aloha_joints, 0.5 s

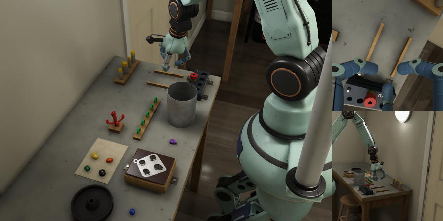R joints 27 20 125 12 16 56, 384 -207 92, 20 -11 -97, -8 -99 9, 35, tips 0 -25 133, 22 13 133, -22 13 133. Torso joints 280. Base. Camera 91 719 783, 22 -68 -69, -95 -32 1
[0.474, 0.351, 2.176, 0.207, 0.273, 0.986, 0.24, 0.000, -0.025, 0.133, 0.022, 0.013, 0.133, -0.022, 0.013, 0.133, 0.280, 0.000, 0.000, 0.000]

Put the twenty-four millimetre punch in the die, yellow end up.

[0.435, 0.392, 2.102, 0.189, 0.269, 0.387, 0.24, 0.000, -0.025, 0.133, 0.022, 0.013, 0.133, -0.022, 0.012, 0.132, 0.280, 0.000, 0.000, 0.000]
